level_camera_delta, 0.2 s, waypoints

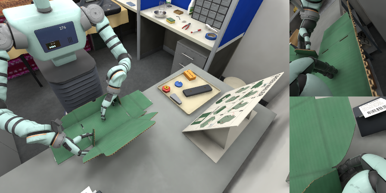R -204 621 274, 74 42 53, 45 27 -85, 54, tips 13 6 105, 18 73 106, 3 72 105. L -171 651 461, 0 100 -2, 41 2 91, 81, tips 14 7 103, 18 -89 104, 3 -90 105. Base. Camera 1484, 2 75 66, 100 -3 0

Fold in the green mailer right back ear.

R500502506491496495501t500500500i500500500m500500500 L501509500503499500500t502498500i500500500m498500500 B500500500
